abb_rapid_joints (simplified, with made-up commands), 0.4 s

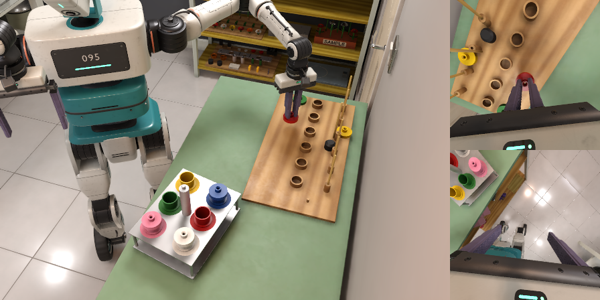R joints 130 41 -95 113 -54 98 -107, 341 -151 317, 0 0 -100, 0 -100 0, 128. L joints 81 123 -92 107 92 -80 -10, 177 616 77, 0 1 -100, 11 -99 -1, 17. Torso joints 399. Base. Camera 1232 155 1055, -68 14 -72, 21 98 -1
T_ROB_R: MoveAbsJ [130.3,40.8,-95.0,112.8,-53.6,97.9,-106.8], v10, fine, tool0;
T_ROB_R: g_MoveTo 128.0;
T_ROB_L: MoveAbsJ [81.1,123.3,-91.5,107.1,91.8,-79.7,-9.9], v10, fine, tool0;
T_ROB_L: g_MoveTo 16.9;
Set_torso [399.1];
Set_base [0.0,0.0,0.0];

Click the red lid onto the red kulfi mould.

T_ROB_L: MoveAbsJ [79.5,113.7,-83.7,115.0,92.3,-85.2,7.8], v300, fine, tool0;
T_ROB_L: g_MoveTo 10.8;
